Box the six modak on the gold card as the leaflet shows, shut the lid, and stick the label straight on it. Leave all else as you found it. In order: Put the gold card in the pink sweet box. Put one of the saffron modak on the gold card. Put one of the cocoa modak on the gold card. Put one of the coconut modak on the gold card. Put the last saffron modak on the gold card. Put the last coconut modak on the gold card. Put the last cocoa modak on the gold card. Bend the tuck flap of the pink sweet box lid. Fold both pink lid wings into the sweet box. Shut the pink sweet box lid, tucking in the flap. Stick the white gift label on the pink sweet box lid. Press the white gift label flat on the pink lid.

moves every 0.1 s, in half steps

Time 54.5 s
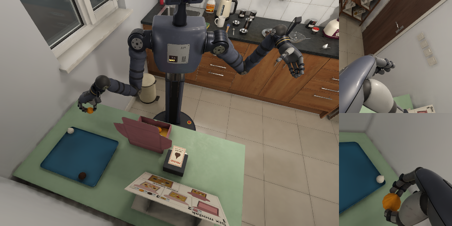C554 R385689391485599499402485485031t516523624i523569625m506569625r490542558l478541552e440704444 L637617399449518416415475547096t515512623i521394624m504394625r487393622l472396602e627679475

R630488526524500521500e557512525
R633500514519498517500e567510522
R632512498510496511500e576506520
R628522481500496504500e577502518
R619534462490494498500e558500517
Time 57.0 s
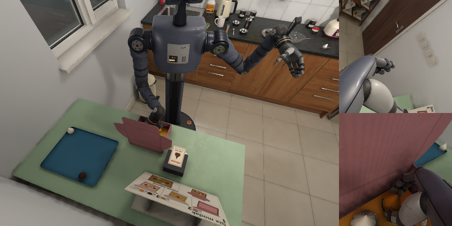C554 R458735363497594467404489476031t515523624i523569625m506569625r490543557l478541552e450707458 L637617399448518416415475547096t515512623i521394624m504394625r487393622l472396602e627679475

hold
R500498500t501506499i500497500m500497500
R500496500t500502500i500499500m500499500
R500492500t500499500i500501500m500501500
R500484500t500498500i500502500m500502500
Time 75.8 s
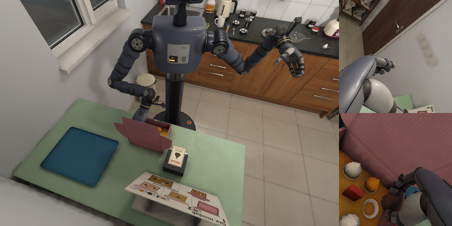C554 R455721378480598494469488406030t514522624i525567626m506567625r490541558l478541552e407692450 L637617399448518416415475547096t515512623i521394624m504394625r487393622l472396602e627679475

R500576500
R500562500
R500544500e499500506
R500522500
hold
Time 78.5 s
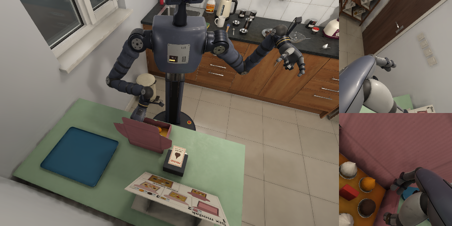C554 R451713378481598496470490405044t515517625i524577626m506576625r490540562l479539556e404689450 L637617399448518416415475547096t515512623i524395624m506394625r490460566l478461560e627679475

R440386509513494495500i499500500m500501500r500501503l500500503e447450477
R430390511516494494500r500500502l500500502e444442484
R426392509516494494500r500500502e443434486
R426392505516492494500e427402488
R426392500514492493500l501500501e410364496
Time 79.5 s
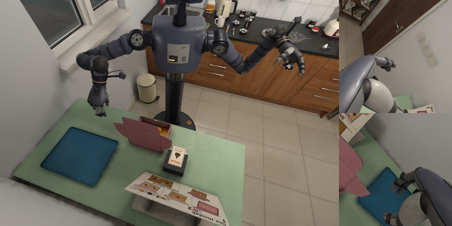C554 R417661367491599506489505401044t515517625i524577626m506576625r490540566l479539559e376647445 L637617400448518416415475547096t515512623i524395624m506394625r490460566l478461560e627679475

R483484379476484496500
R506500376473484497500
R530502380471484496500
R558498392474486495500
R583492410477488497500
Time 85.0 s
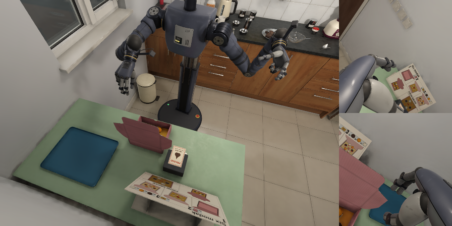C554 R447646389493596475469474409044t515517625i524577626m506576625r490540566l479539559e424655478 L612617397417518447444475579096t515512623i524395624m506394625r490460566l478461560e636679470

R501502503 L501502503
R501512503e500512500 L501512503e500512500
R500528500e500528500 L500528500e501528498
R498542499e500542500 L498542499e500542500
R499550497e501548503 L499550497e496550505
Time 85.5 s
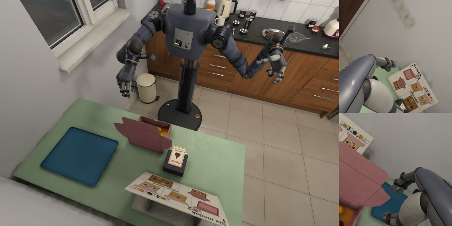C554 R447653389493596475469474409044t515517625i524577626m506576625r490540566l479539559e424661478 L612624397417518447444475579096t515512623i524395624m506394625r490460566l478461560e636685470

R500550500e501548503 L500550500e496548505
R499546502e499544502 L501546503e497546503
R499540502e500542500 L501540503e500542500
R500540500e500540500 L500540500e500540500
R500538500e500538500 L498538499e501538498
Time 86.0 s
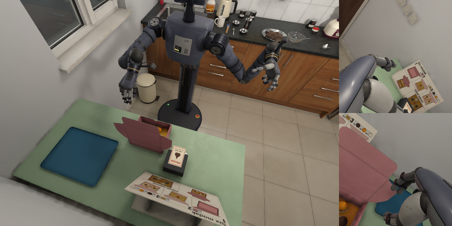C554 R447666389492596475469474409044t515517625i524577626m506576625r490540566l479539559e424673478 L612636398417518447444475579096t515512623i524395624m506394625r490460566l478461560e635697471

R500540500e500538500 L500538500e501540498
R500540500e500540500 L500540500e500540500
R500534500e501538498 L500534500e503536497
R500522500e500528496 L500522500e509524493
hold
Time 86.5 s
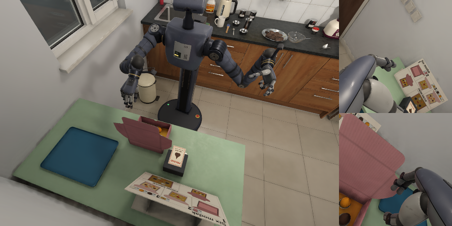C554 R447674389493596475469473409044t515517625i524577626m506576625r490540566l479539559e424683478 L612645397417518447444475579096t515512623i524395624m506394625r490460566l478461560e636706470

hold
L499500502
hold
hold
R505474478t500506500i500494500m500495500 L472514479500510491500t500494501i500510501m500507500
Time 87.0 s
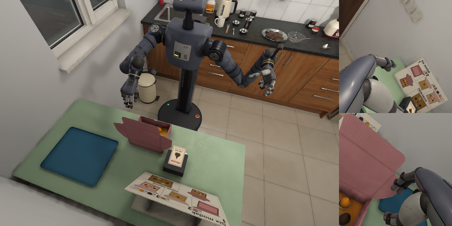C554 R447673389493596475469474409044t515517625i524576626m506576625r490540566l479539559e424683477 L612645397417518447444475579096t515512623i524395625m506394625r490460566l478461560e636707470

R514448452 L442526457497522481500t500488501i500515501m500512500
R526432426t500505500i500494500m500495500e528418447 L421536440495528476500t500488501i500513500m500512500
R531436409501500498500t501503499i500497499m500498499e540406443 L410542431495530476500t500488500i500511500m500512500
R532442396t501507499i500495499m500497499r500500498l500500498 L401542433496528479500t500488500i500512500m500512500
R535456395500498500500t500501500i500499500m500499500r500499500l500499500 L396540438495522482500t500487500i500512500m500512500
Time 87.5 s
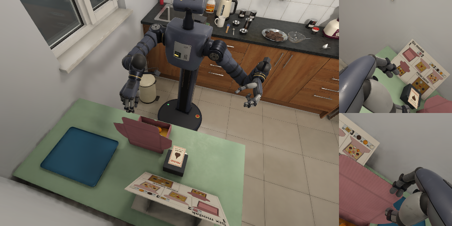C554 R455657366494597476469475408027t515526624i524567625m506569625r490540565l479539558e434663463 L588655382411535469463488592060t515492624i524419625m506415625r490460566l478461560e638703465

R526474411498498504500t500504500i500498500m500498500r500500499l500500499 L395542441496516485500t500488500i500512500m500512500
R516486433t500498500i500502500m500500501r500500501l500500501 L392542442498510490500t500489500i500510500m500512500
R504494465t500498500l500500501 L389540443499508493500t500490500i500505500m500510500
R498498488e497478501 L390538448499506493500t500498500i500503500m500505500e510448441
L395536450497506492500t500497500m500503500
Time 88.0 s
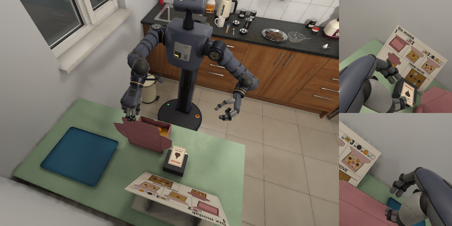C554 R458655354492597475470474408029t515525624i524569625m506569626r490540566l479539559e446651457 L559667367412542477471492595034t515479624i524430625m506430625r490460566l478461560e640693452

L401534453496506494500t500497499i499503499m500502499r500500499
R500500500500500500500 L407534453498508495500t500499500i500501500m501501500
L411534453499510493500t500495499i500503499m500503499e449496426
L409534449498512488500t501485497i499507499m500507498r500500498l501500497
L397536446497516486500t500499500i500499500m500499500r500500501l501500500
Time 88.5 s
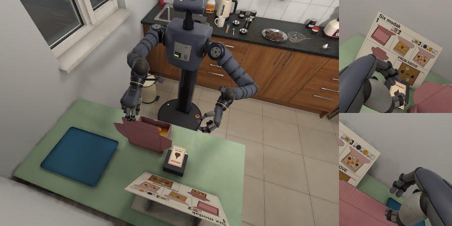C554 R458654354492597475470474408029t515525624i524569625m506569626r490540566l479539559e445650457 L535677354414549485481495598017t516468623i523436624m506435624r490460565l479461558e631688433

L389538443497520481500t500505501r500500501
L388540442496522479500l500500501
L399536447496522479500
L420528459497518481500
L445518472497512488500
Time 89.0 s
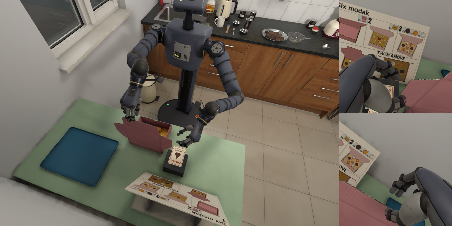C554 R457655354492597475470474408029t515525624i524569625m506569626r490540566l479539559e445650457 L510687341423563500499499600030t515476624i524431625m506431625r490460566l479461560e604691416

L473506486498506495500
hold
hold
hold
R500522500t500501500i500499500m500499499e493510501
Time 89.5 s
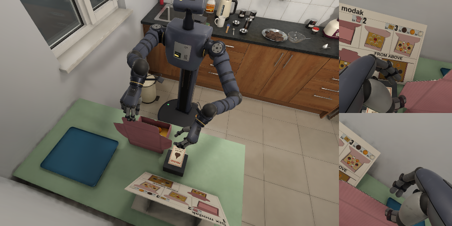C554 R458655354492597475470474408029t515525624i524569625m506569626r490540566l479539559e445650457 L508687340423564500501500600030t515476624i524431625m506431625r490460566l479461560e600690414

R502542501t500504500i500498500m500497499r500500499e482518507
R500552500500498500500t500503500i500497500m500496500r500500501e482524505
R501546498i500499500m500499500r499500500e489524504
R502528501t500506498i500497499m500497499r500500498l500501498
R502508501t500501500i500499500m500499500r500501500l501500500
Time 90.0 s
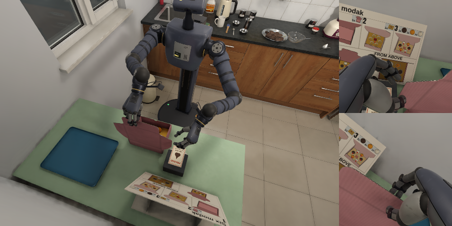C554 R458665354492597475471474408020t515530623i524566625m506565624r490540565l478539558e442656459 L508687340423564500500500600030t515476624i524431625m506431625r490460566l479461560e600690414

Rt500504500i500498500m500498500r500500499l500500499
Rt500503500i500498500m500498500r500500497l500500497
Rt500498500i500501500m500501500r500500501l500500501
Rt500496501i500501501r500500502
Rt500502501i500497501m500496501
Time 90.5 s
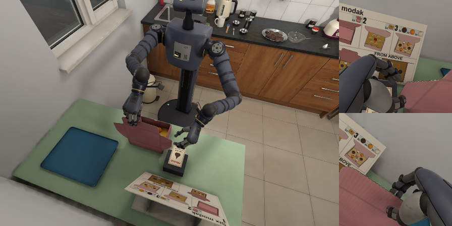C554 R458665354492597475471474408021t515529624i524566626m506565625r490540566l479539559e442656459 L508687340423564500500500600030t515476624i524431625m506431625r490460566l479461560e600690414

Rt500503500m500496500
Rt500505500i500493499m500495500
Rt500504500i500493499m500495500
Rt500504500i500494500
Rt500504500i500496500m500495500
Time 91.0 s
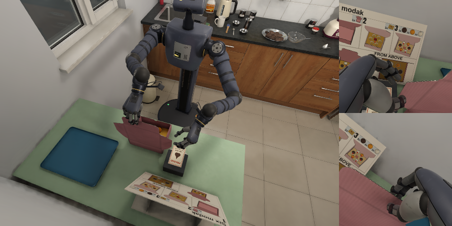C554 R458665354492597475471474408005t515536624i524556626m506557625r490540566l479539559e442656459 L508687340423564500500500600030t515476624i524431625m506431625r490460566l479461560e600690414

Rt500504500i500495500m500495500
Rt500504500i500495500m500495500
Rt500505500m500496500
Rt500504499i499498499m500499499
Rt501509496i498496497m500497497r500500498l500500498
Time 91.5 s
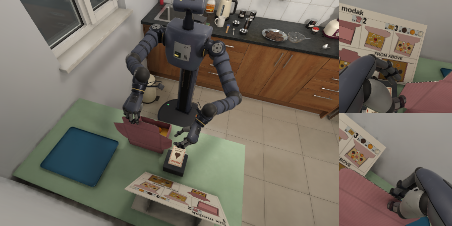C554 R458665354492597475471474408000t515539625i524553626m506553626r490540566l479539559e442656459 L508687340423564500500500600030t515476624i524431625m506431625r490460566l479461560e600690414

Rt501514494i498493497m500494496r500500497l501500497
R502502505492500503500r500500497
R504504517477500508500m499494497r500500497l501501497 L499500502
R506508527465502511500i498493497r500500497
R507510529458502512500r500500497l500500498
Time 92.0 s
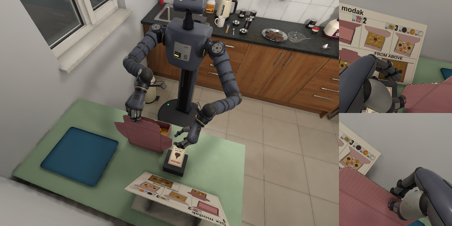C554 R459666357486590458472455415000t515540624i523553626m506553625r490540561l479540555e436663462 L508687340423564500500500600030t515476624i524431625m506431625r490460566l479461560e600690414

R507516529457500514500r500500497l500500498
R505522528456500516500
R506528527457500514500r500501497l500501498
R506534527457500514500
R503542523457500514500e491572542
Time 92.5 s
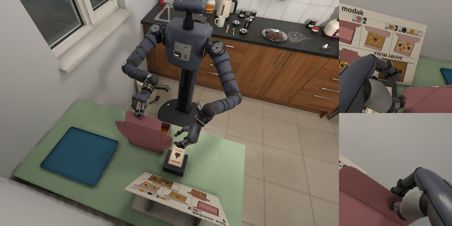C554 R461668364476562425481422441000t515542623i523554626m506554625r490541557l479541552e428681473 L508687341423564500500500600030t515476624i524431625m506431625r490460566l479461560e600690414

R503550519457502514500t501510496i498491496m499492496r499501499l500501499e500572541
R501556513457502514500e509572539
R500558511457500514500e515568535
R498558506459500515500i499492497m500493497r500502499e521556527
R496556498464500513500e524540515
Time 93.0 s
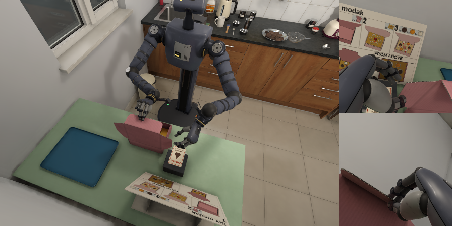C554 R462680367470525408492403476000t515540624i524553625m506553625r490543556l478542551e430698482 L508687341423564500500500600030t515476624i524431625m506431625r490460566l479461560e600690414

R495544496474500509500
R497526497
R497514497
hold
hold
R498498504515502496500t500507498i499496499m500496499
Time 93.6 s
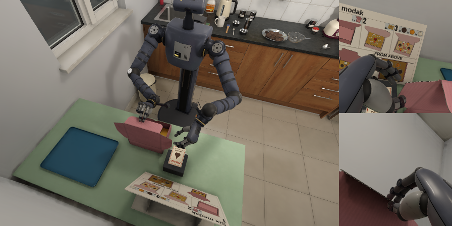C554 R462682367470516406495401485000t516539624i524553625m506554625r490543556l478542551e433701483 L508687341423564500500500600030t515476624i524431625m506431625r490460566l479461560e600690414

R501484513530502491500t501500500i500499500m500499500
R505472528535500489500t500499500i500501500m500502500
R505464539536500487500t500498500i500503500m500503500e472476505
R485466544536498478500t500497500i500504500m500504500e461470509
R463474545534494467500t500492500i500510500m500508500r500499502l500499501e452470521
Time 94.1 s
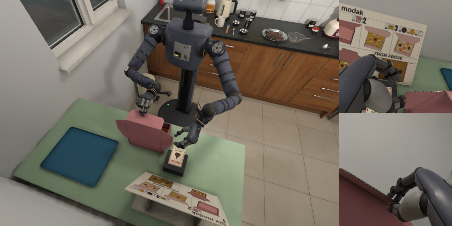C554 R462676375474546415483411457006t516536624i524556626m506557625r490543556l478542551e426697485 L508687340423564500500500600030t515476624i524431625m506431625r490460566l479461560e600690414

R439488541531492459500t499489500i500513500m500512500r500496503l500500503e445474537
R421498536527492453500r500499505l500499503e442474549
R413506530526492450500r500499503l501498506e443472556
R411508525524492449500t500498500m500502500r500500502e446468555
R409512513524492449500i499500500r500501504l500500503e452466549
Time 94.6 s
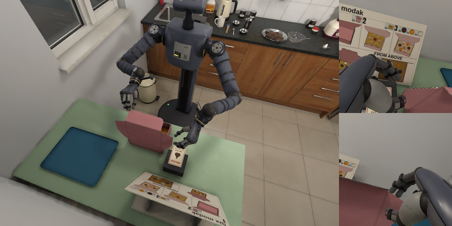C554 R443677384505570429455438436029t515525624i524569626m506569625r490541561l479539557e411690498 L508687340423564500500500600030t515476624i524431625m506431625r490460566l479461560e600690414

R406518501524492449500r500501504l500500502e462464538
R403524482524494449500r500500502e472462519
R402530464523494451500r500499501
R412534447522492450500r500499501
R429534437521492452500
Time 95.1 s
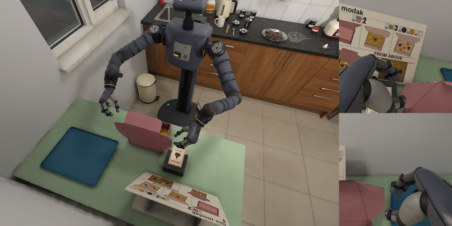C554 R419684379543573447440478423030t515525624i523569626m506570625r490540565l478539559e406681500 L508687341423564500500500600030t515476624i524431625m506431625r490460566l479461560e600690414

R473530442518494460500r500500501
R512524457514494469500
R523514477508496482500
R512504492
hold
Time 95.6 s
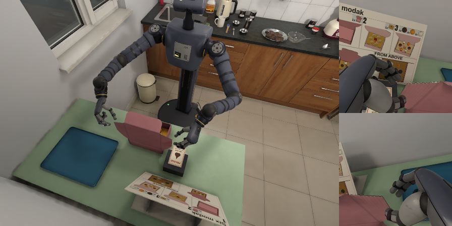C554 R418688369562565456441501419030t515525624i523569626m506570625r490540566l478539559e412678488 L508688340423564500500500600030t515476624i524431625m506431625r490460566l479461560e600690414

hold
hold
hold
R502500501
R502500501
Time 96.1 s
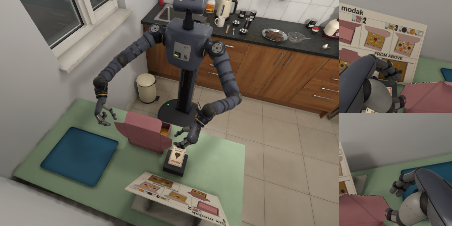C554 R418688369562565456441501419030t515525624i523569626m506570625r490540566l478539559e412678488 L508688340423564500500500600030t515476624i524431625m506431625r490460566l479461560e600690414

R502502501
hold
hold
hold
R515510491t500501500i500498500m500499500 L485514500t500499500i500499500
R529522482498502499500t500506499i500496499m500497499r500500499l501500499 L467528501t501489498i499504499m500505499r500500499l500500499
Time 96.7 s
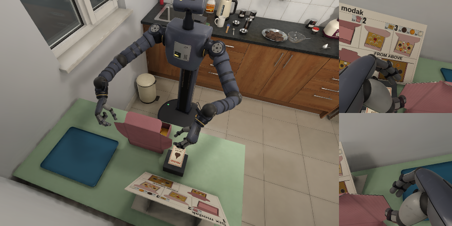C554 R419689369562565456441501419029t515525624i523569626m506570625r490540566l478539559e412679488 L507688340423564500500500600030t515476624i524431625m506431625r490460566l479461560e599691414

R536528478t500503500i500496500m500497500r500500501l501500500 L460536502t500497500i500502500m500503500r499500500l500499500
R530526480498500499500t500503500i500498500m500498500r500499500 L465530500t500491498i500504500m500504499r500500499l500500499
R520514489t501507498i500496499m500496499r500500498l500500499 L480518502t502477492i499511497m499511496r500500497l500500498
Rt500501500i500499500m500499500r499500500l500500501 Lt500499500i500501500m500501500r500500501l500501500
Rt500498500i500501500r500500501l500500501 Lt501491498i499505499m500505499r500500499l500500499
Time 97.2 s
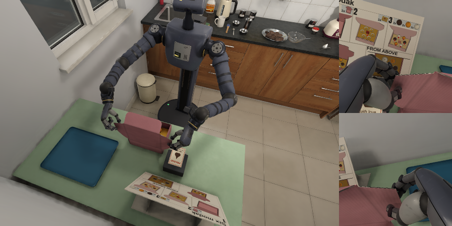C554 R426694365562564455441500419017t516532623i523563625m506565624r490540565l479539559e415682485 L500695341423564500500500600003t516458620i523440623m506439623r490460564l478461558e594694414

L500498500t498517505i501495502m501494503r500500502l500500502
Rt500498501 Lt499512503m500496502
hold
R497500501 Lt500503500
hold
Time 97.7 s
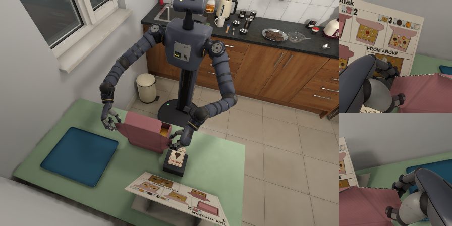C554 R426694365562564455441500419022t515528625i523565625m506566625r490540566l479539560e415682485 L500695341423564500500500600022t515472624i524435625m506435625r490460566l478461560e594694414

hold
hold
Rt500505500i500497500m500496500 Lt500496500i500504500m500504500
Rt500506500i500496500 Lm500505500
Rt500506500i500496500m500495500 Lt500496500i500505500m500505500
Rt500505500i500496500m500495500 Lt500497500i500505500m500505500
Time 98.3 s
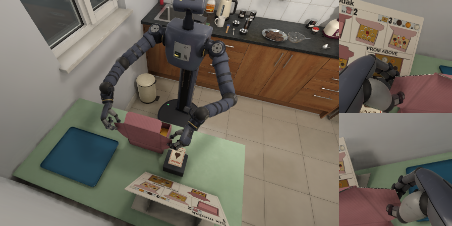C554 R425694365562564455441500419013t515534625i523562625m506562625r490540566l479539560e415682485 L500695341423564500500500600013t515468624i524439625m506440625r490460566l478461560e594694414

Rt500505500i500496500m500495500 Lt500497500i500505500m500505500
Rt500505500i500495500m500495500 Lt500497500i500505500m500505500
Rt500505500i500495500m500495500 Lt500497500i500505500m500505500
Rt500505500i500495500m500498500 Lt500496500i500505500m500505500
Rt500500499i500495500m500500499 Li500504500
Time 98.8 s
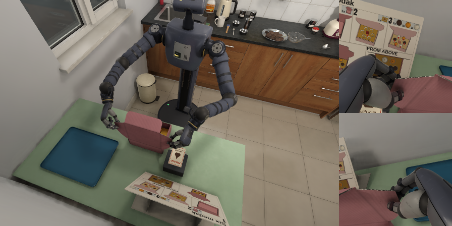C554 R425694365562564455441500419001t515539625i524555625m506556626r490540566l479539560e415682485 L500695341423564500500500600002t515464624i524447626m506446626r490460566l478461560e594694414

Rt500505498i500499499m500497498 Lt500499500i500501500m500502499
Rt500509497i499499499m500494498r500500498l500500498 Lt500495498i499502498m500503497r500500499l501500498
Rt501511497i499499499m500494498r500500497l501500497 Lt501492497i499503498m500505497r500500497
R499500502500502500500i499497499r500500497 L500500504498498499500l501500497
R505500509500514500500r500500497l501501497 L502500512499486497500r500500497
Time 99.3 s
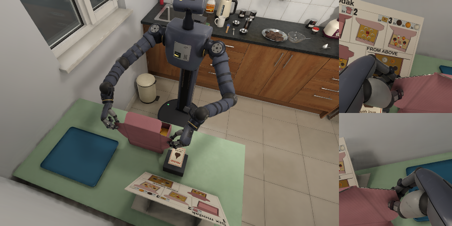C554 R426694365562564454441500420000t515541625i523553625m507556626r490540563l479539557e415682486 L500695341423564500500500600000t516462624i524449625m507447625r490460564l479461558e594694414

R512502518500526500500r500500497 L503500523501474498500i499503499r500500497l501500497
R517502525500532500500m499494497r500500497l500500498 L502500531500466500500t500494498m499505498r500500497
R522502525500536500500r500500497l500500498 L497500532500464500500r500500497l500500498
R525502522500536500500e503520512 L493500532500464500500r500500497l500500498
R527502518500536500500i500498499r500501497l500501498 L488502532499464502500
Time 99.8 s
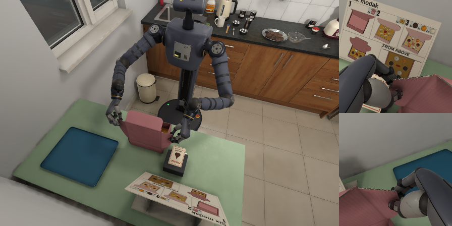C554 R429695370546564439420500440000t515542624i523553625m506556626r490540559l479540554e414687492 L500695347427565477471501596000t514461623i523450625m506447626r490460559l479461554e591700418

R532502516500536500500 L483502534499464502500t502494498m500506497r500499498l500499498
R537502514500536500500 L479500534500466500500e446516503
R537502510500534500500t501507498i499496499r499501499l500501499 L474500530502466501500e439510500
R539502506500534500500 L473502527500464500500m499503498r499499499l500499499e432510501
R541506507498536499500 L471506531497464501500e431512507
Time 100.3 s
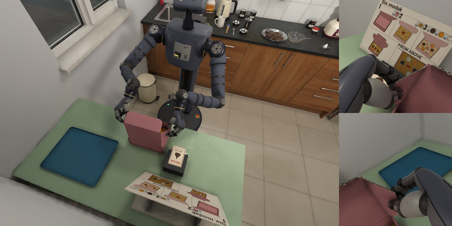C554 R436695373523564427405499469000t516542625i524555626m506554625r490541557l478542552e421693487 L496695354438564455441501581000t516462624i524448625m506449624r490459557l479460552e578705419

R541510511493534501500t500508497i499495498m500497499r500502499l500500499 L474510535495468502500
R537518520489524504500 L483516539489476504500m500501500r500499499l500499499
R529526528487512505500e513530516 L493524541485486504500
R523532532485506504500e500532530 L500532541485494504500
R519536532485502504500 L503536538485498504500
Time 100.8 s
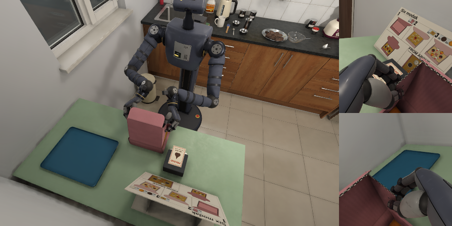C554 R443699380507555417401495489000t516541625i524556626m506553625r490543556l478542551e426700488 L494699363446555437426506568000t517462624i524446626m506450624r490458556l478458551e571710425

R516540529487500505500 L505540535487502505500
R514542528488498503500 L504544530488502503500
R513546525488498503500 L504546526488502503500
R511548520488498503500 L503548523488502503500t498493498m500500501r500499500e529516524
R510548517489498504500t498508497i499494498m500499499 L503550519488502503500e526514520
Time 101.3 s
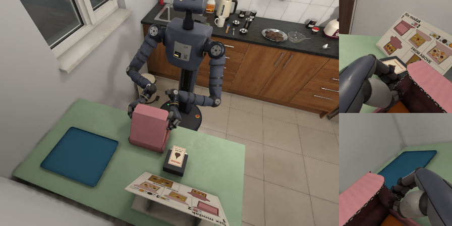C554 R446708387504544410401490490000t516541624i524557626m506554625r490543556l478542551e427709498 L496708371444544430426511566000t516463624i524446626m506449625r490458556l478458551e579717432

R508544512489498504500 L502548516490502502500e522514520
R506530507 L498532510494502499500
L497514503498502499500
hold
hold
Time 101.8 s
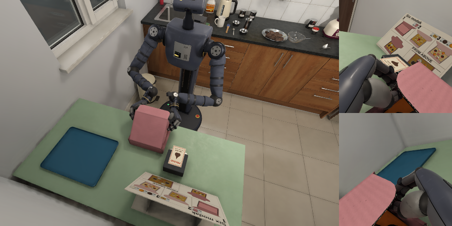C554 R447714389504539408401487491000t515541624i524557626m506554625r490543556l478542551e427712502 L497714373443539427426514566000t516463624i524446626m506449626r490457556l478458551e582719435

R503504499t500506498i499495498m500499500
R504504502t500502499i500498499
R505504504t500499500i500501500m500501500
R504504511499498502500t500498500i500502500m500502499
R505510535498492504500t500497500i499503500m500503500e479498532
R501512559501484507500t500495500i499503500m500504500e459492559
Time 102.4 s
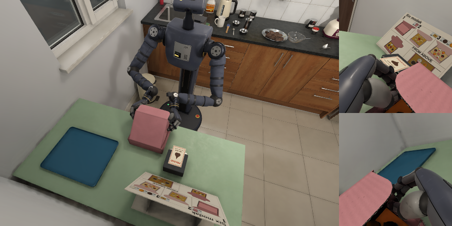C554 R448715393505539408402486488005t516539624i524562626m506557625r490543556l478542551e426712505 L497714373443539428426513566000t515462624i524446626m506449626r490457556l478458551e582719435

R468504558512476507500t499487500i500510499m500512500r500498504l500499504e430464570
R438488543525470509500t499480500i500516499m500519500r500499503l500499503e411432564 Li498508498m500501499
R436458516534466513500t500477500i500519500m500522501r500498506l501498506e413408534
R459430495538466519500i500511500m500514501r500500504l501500503e428398499
R485406478538466523500t500492500m500506500r500500504l500500503e448394464 Lt500493498i498507497m500503498
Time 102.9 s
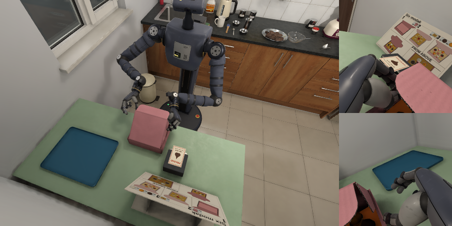C554 R437709402523560423411482459052t515514625i524582626m506581626r490541562l478540556e406694516 L497714373443539428426514566000t515463624i524447626m506449625r490457556l478458551e582719435

R506396472539466526500r500500502l500500502
R517404481540464528500r500500502
R525420493540464528500r500500502 Li499508497
R539444495538464527500l501500501
R559464489539464526500r500499501
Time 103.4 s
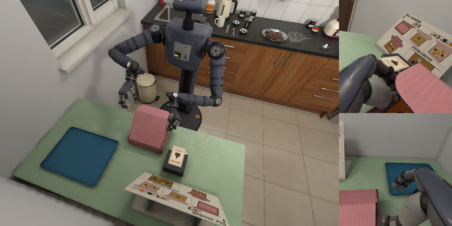C554 R443687399523587457434482427056t515511625i524582625m506582625r490541565l478540559e402671502 L497714373443540428426514566000t516463624i525447626m506450624r490457556l478458551e582719435

R574480469538466527500r500499501e539440406
R588488449538466527500 Lt499492498i497507497m500501500
R594494434538466527500
R594500434536468527500l500499500
R576518456526476520500
